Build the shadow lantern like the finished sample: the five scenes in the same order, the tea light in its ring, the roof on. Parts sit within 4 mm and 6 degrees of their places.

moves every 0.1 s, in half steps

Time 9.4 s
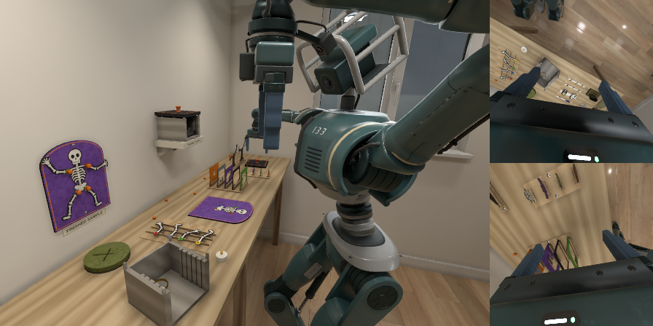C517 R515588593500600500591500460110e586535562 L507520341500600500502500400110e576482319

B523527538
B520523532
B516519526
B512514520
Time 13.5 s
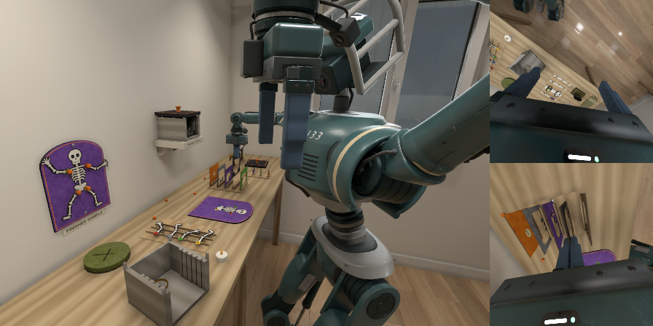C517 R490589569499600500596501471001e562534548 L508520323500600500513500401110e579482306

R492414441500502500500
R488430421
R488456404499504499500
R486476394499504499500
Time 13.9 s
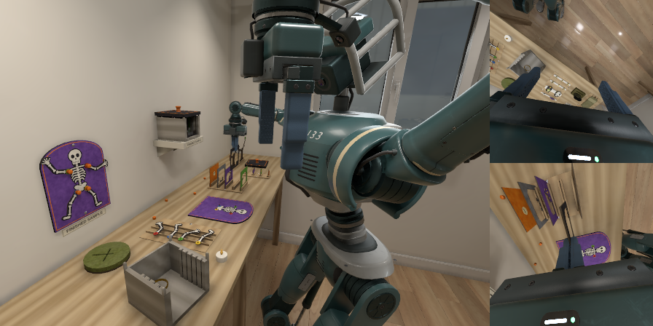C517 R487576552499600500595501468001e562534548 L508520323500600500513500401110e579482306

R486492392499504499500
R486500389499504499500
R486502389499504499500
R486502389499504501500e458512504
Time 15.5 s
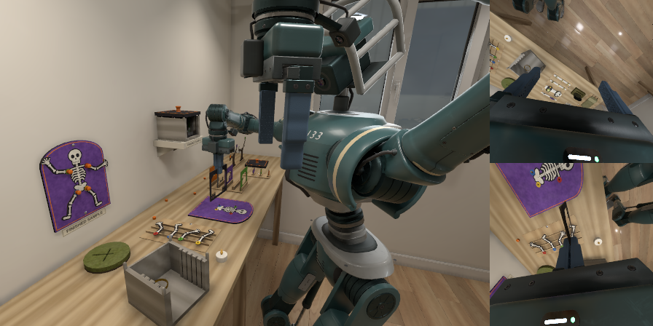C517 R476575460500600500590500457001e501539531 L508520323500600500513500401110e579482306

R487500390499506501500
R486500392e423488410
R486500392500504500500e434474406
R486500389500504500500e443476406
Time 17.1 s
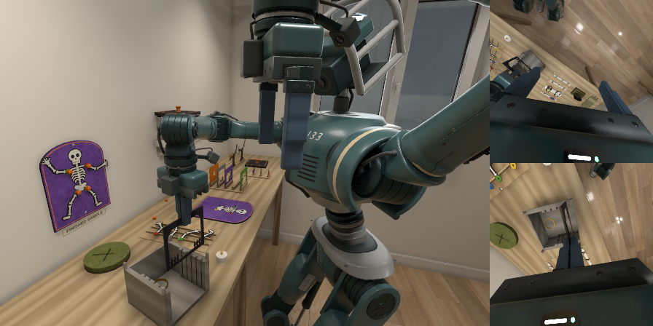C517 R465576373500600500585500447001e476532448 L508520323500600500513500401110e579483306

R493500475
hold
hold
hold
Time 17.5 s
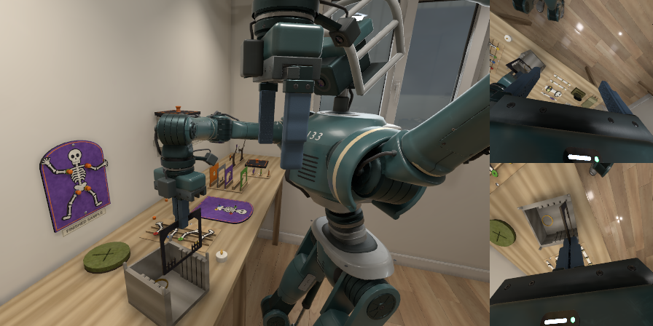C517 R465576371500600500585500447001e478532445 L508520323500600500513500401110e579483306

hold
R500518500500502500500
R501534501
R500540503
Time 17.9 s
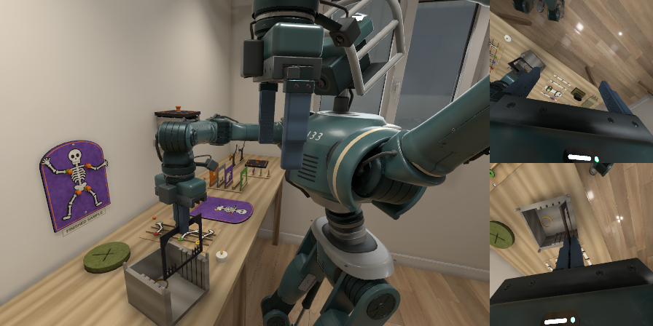C517 R465580371500600500584500446001e477534445 L508520323500600500513500401110e579483306

R499534501
R500520500
hold
R500500500
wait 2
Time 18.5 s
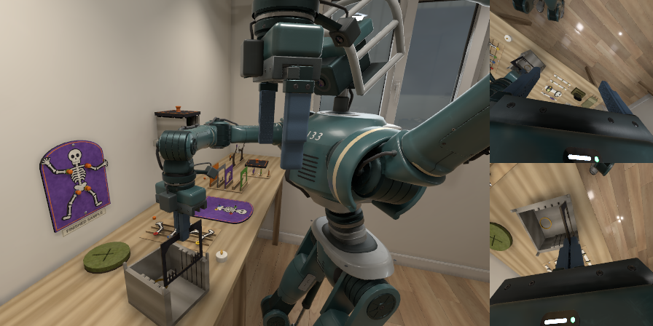C517 R465584372500600500584500446001e477536445 L508520323500600500513500401110e579483306

R499500501
hold
R499504501
R500510500
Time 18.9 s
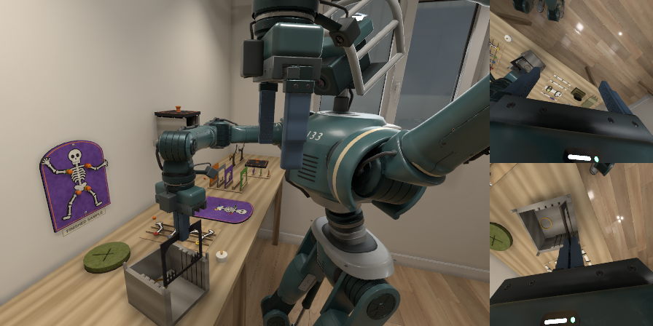C517 R465584372500600500584500446001e477536446 L508520323500600500513500401110e579483306

R500512500
R500512500
R500512500
R500512500
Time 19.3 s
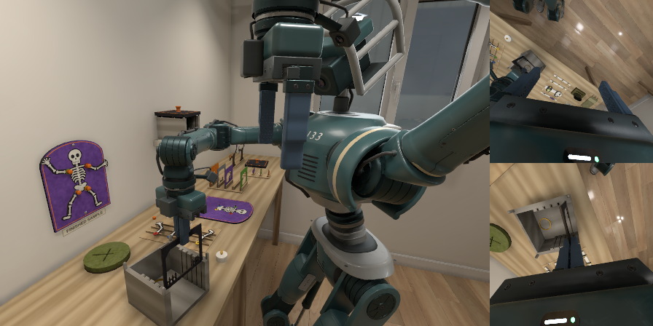C517 R465587372500600500584500446001e477538446 L508520323500600500513500401110e579483306

hold
hold
hold
R500520500
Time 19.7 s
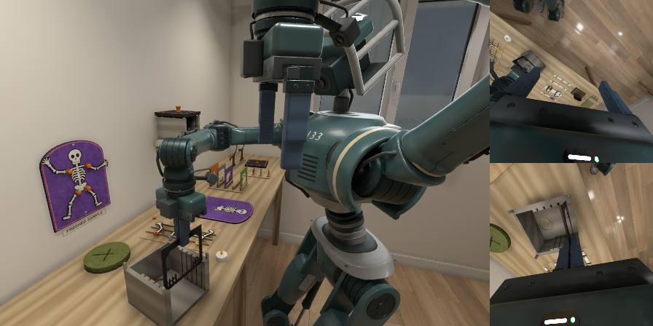C517 R465588372500600500584500446001e477538446 L508520323500600500513500401110e579483306

R500544500
R500566500e500526503
R500572500
R500566500
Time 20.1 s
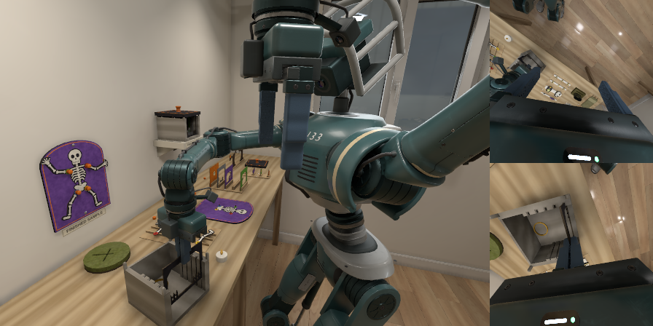C517 R465601372500600500584500446001e477544446 L508520323500600500513500401110e579483307

R500554500
R500540500
R500526500
R500512500
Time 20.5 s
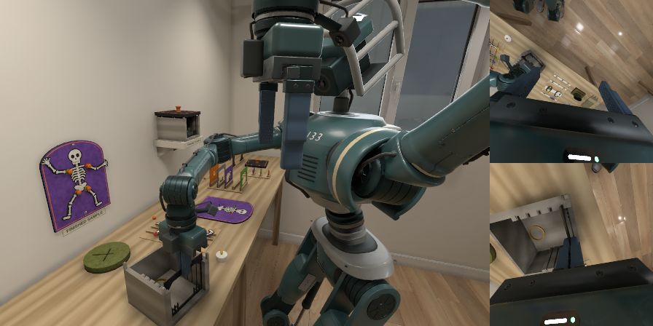C517 R465609372500600500584500446001e477549446 L508520323500600500513500401110e579483307

R500504500
hold
hold
R500500500500500500510
R500500500500500500508
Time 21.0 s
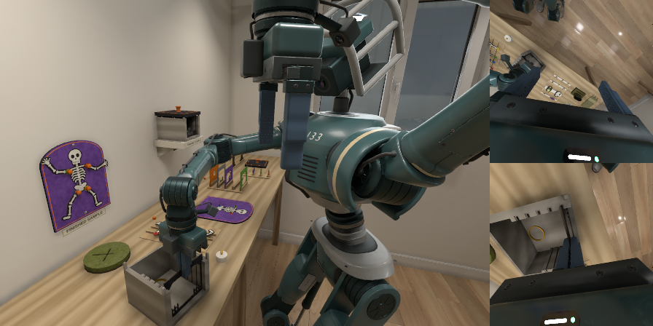C517 R465609372500600500584500446006e477549446 L508520323500600500513500401110e579483307

hold
hold
hold
hold
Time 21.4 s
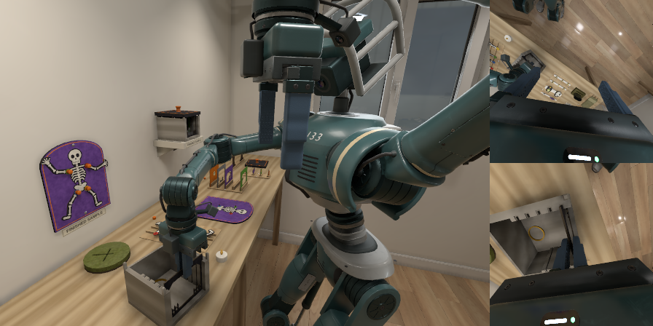C517 R465609372500600500584500446009e477549446 L508520323500600500513500401110e579483307

R500478500
R499454501500500500522
R500436508
R502434521
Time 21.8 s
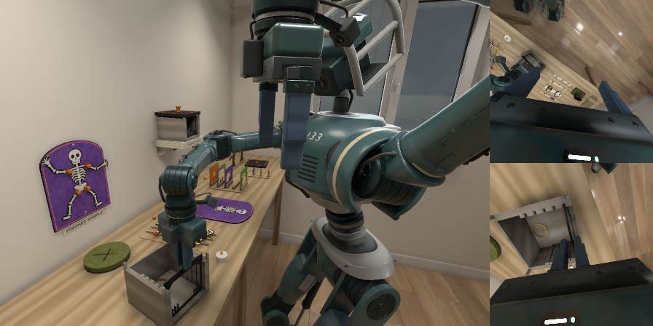C517 R465601372500600500584500446017e477545447 L508520323500600500513500401110e579483307

R505450545500498500500
R507472569e482484573
R508490592500496500500e482494596
R508500606e487500608
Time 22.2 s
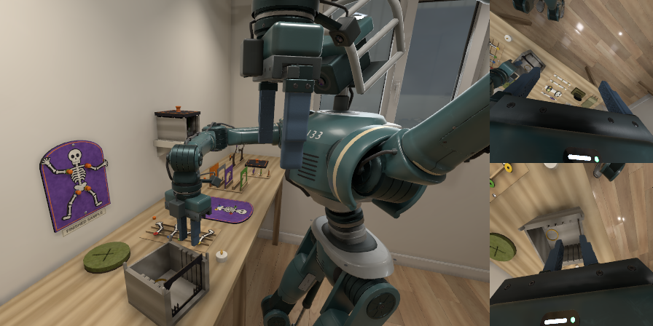C517 R466593386499600499585501448031e473541461 L508519323500600500513500401110e579482306

R510506613501496499500e494502612
R510506613501496499500
R510502613501494499500
R510504613
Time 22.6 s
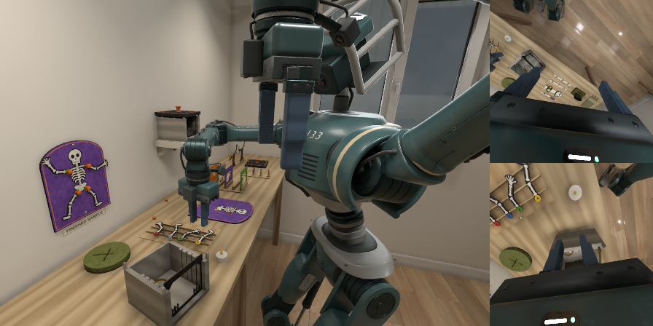C517 R468594409499600499587501450031e474542485 L508520323500600500513500401110e579482306

R510504613501496499500
R510504613501496499500
R510504613500496500500e548494610
R510504613500496500500
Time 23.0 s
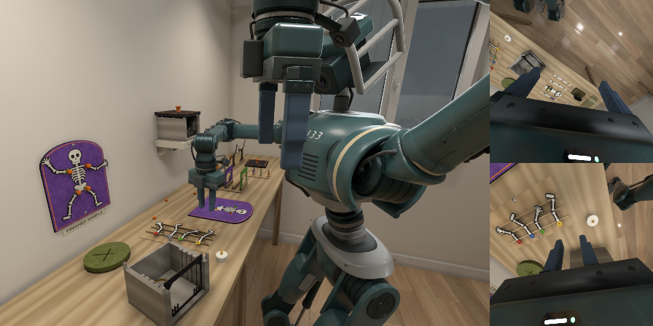C517 R470595433499600499588500453031e482542508 L508520323500600500513500401110e579482306

R510502613501494499500
R511502611
R511504611501496499500
R510504613500496500500
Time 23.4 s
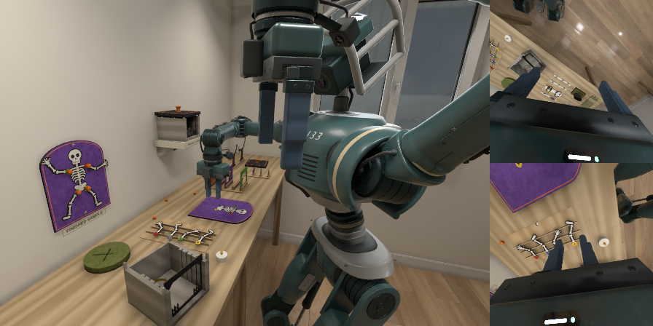C517 R472596457500600499590500456031e497542528 L508520323500600500513500401110e579483306

R510504613500496500500
R510504613500496500500
R510504613503496500500
R510502613503496500500
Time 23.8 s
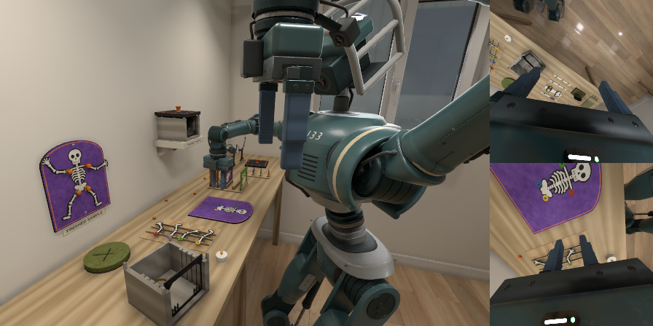C517 R474597481499600499591500458031e518541542 L508520323500600500513500401110e579483306

R509502611500496500500
R509504611500496500500
R510504613500494500500
R510504613
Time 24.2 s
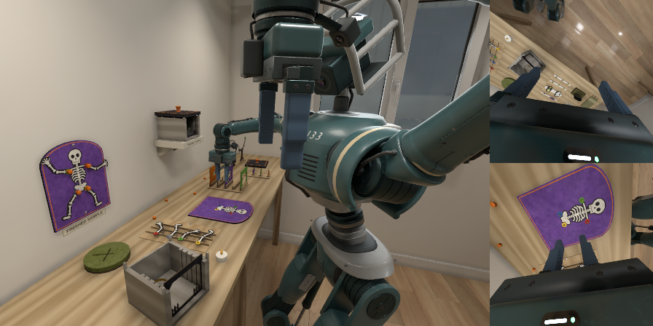C517 R476597504499600499592500462031e538539548 L508520323500600500513500401110e579483306

R510502613503496500500
R510502613503496500500
R510504613500494500500e550498502
R510504613500494500500e543502501
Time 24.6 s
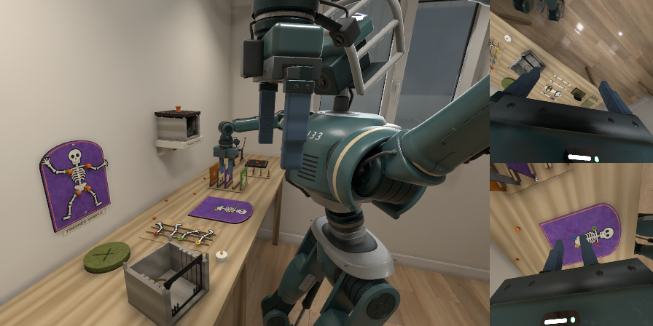C517 R479598528500600499593500464031e551537549 L508520323500600500513500401110e579483306

R510504613e533504500
R510502613501496501500
R511504611501496501500
R509504611501496499500
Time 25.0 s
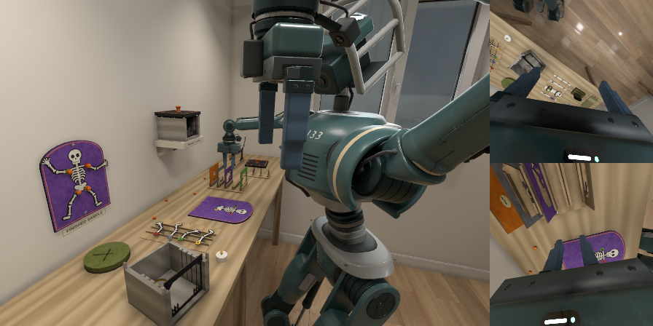C517 R481599552499600499594501467031e556537549 L508520323500600500513500401110e579482306

R500502609501496499500
R487502602501494501500
R465502585501496501500
R444502563
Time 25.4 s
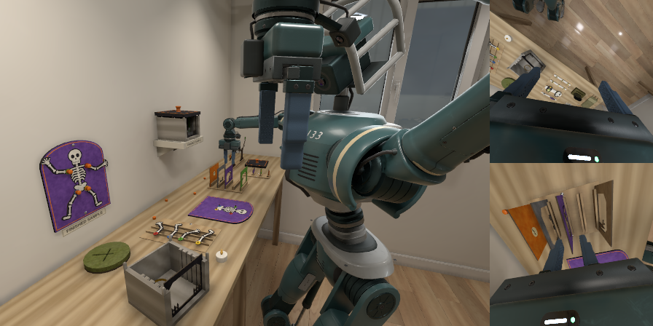C517 R479599573499600499595501470031e550537549 L508520323500600500513500401110e579482306

R439500536
R450500519
R472500507
hold
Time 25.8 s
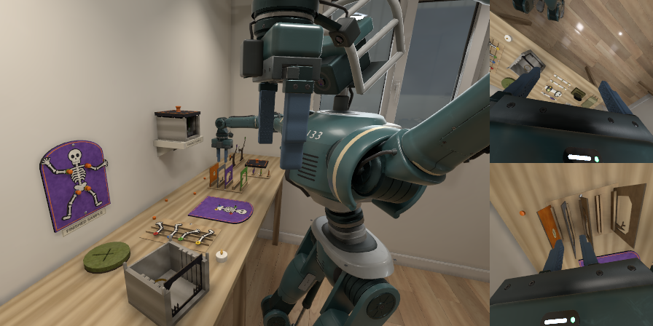C517 R469599579499600499595500470031e537539548 L508520323500600500513500401110e579482306

hold
hold
R496512499
R494528500
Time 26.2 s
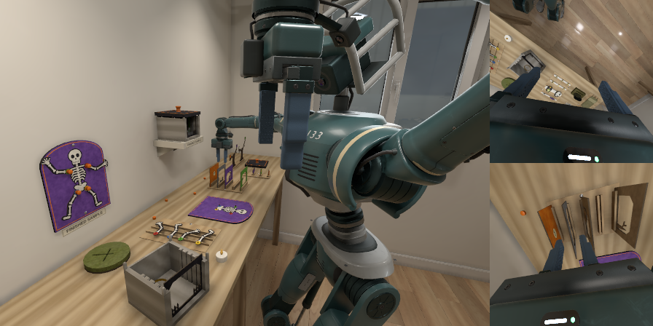C517 R469600579499600499595501470031e537539548 L508520323500600500513500401110e579482306

R496540499
R499542499
R500536500
R500528500
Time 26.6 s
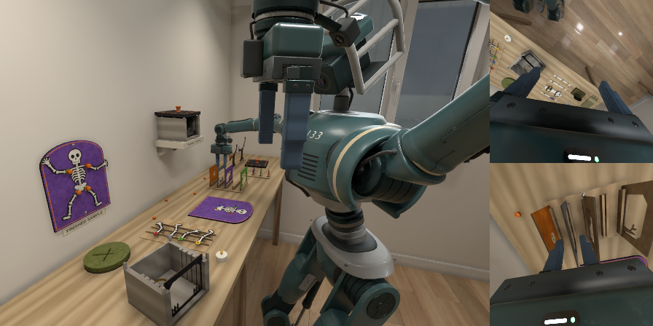C517 R468608579499600499595501470031e535539548 L508520323500600500513500401110e579482306

R500516500
hold
hold
R500498500500500500470
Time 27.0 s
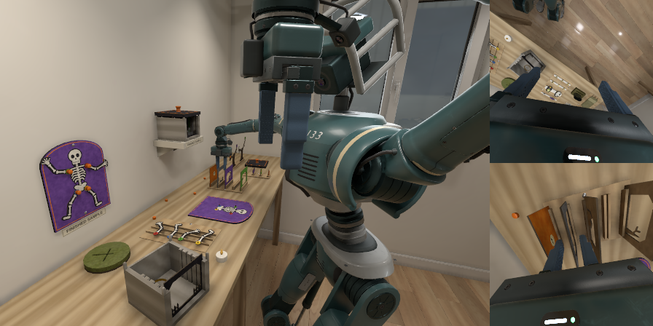C517 R468610579499600499595501470031e535540548 L508520323500600500513500401110e579482306

hold
R500500500
hold
hold
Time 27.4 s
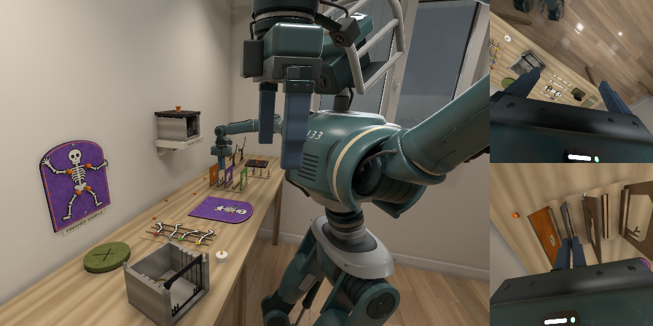C517 R468610579499600499595501470003e535540548 L508520323500600500513500401110e579482306

hold
hold
hold
R500478500
R500454500
